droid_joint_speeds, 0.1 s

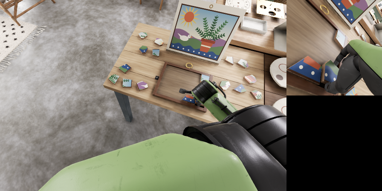R joints -23 39 124 -92 60, 302 -386 34, -23 -12 -97, 69 -72 -8, 31, tips 14 15 124, 15 76 125, 7 45 63, -11 43 56. Torso joints 749. Base. Head -17 64. Camera 109 -19 683, 42 -13 -90, -30 -95 0

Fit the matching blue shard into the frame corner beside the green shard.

[-0.03, 0.00, 0.06, -0.03, 0.02, 0.84, 0.000, 0.000, 0.000, 0.000, 0.000, 0.000, 0.000, 0.000, 0.000, 0.000, 0.000, 0.000, 0.000, 0.000, 0.000, 0.00, 0.00, 0.00]
